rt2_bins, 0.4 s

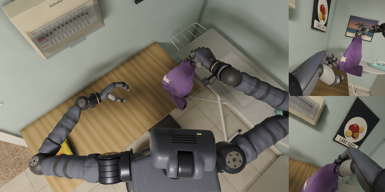R 509 -150 494, 40 33 -85, 82 29 50, 0, tips 15 37 125, 21 51 126, 3 46 124, -13 47 122, -28 49 110. L 430 162 332, -17 -85 -49, -84 39 -37, 40, tips 15 -20 124, 21 -74 125, 4 -74 125, -13 -75 122, -28 -77 109. Base. Camera 29 103 1266, 38 -4 -92, -9 -100 0

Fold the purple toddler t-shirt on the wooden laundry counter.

0 128 128 128 128 128 128 255 128 128 128 128 128 128 128 128 128 128 128 128 128 128 128 128 128 128 128 128 128 150 128 128 128 128 128 128 128 128 128 128 128 128 128 128 128 128 128 129
